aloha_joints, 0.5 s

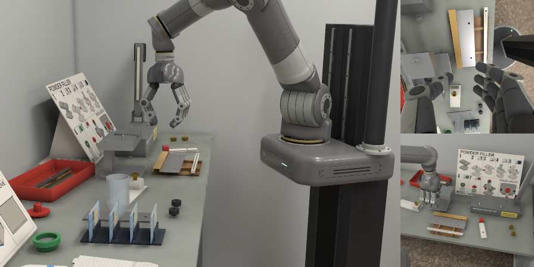R joints -33 38 -91 117 14 86 111, 392 -256 180, -3 3 -100, -86 51 4, 47, tips 0 -44 176, 30 26 178, 0 26 178, -30 26 178. Torso joints 690. Base. Camera 819 1273 493, -32 -92 -22, -94 33 2
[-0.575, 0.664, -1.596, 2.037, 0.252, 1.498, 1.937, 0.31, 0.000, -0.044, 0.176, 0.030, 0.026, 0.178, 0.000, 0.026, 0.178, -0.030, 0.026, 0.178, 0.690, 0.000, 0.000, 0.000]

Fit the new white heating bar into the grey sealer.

[-0.397, 0.611, -1.497, 2.245, 0.344, 1.211, 1.719, 0.19, 0.000, -0.030, 0.174, 0.030, 0.020, 0.177, 0.000, 0.021, 0.177, -0.030, 0.020, 0.177, 0.690, 0.000, 0.000, 0.000]
